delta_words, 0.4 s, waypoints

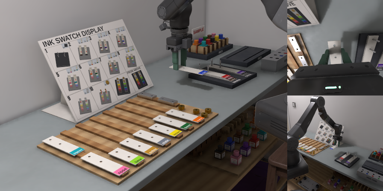R 123 472 1481, 0 100 0, 66 0 75, 39. Base. Camera 566, -2 37 93, 100 4 0

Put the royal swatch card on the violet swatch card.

R right 104 away 105 cw 1 close 39 B500500500
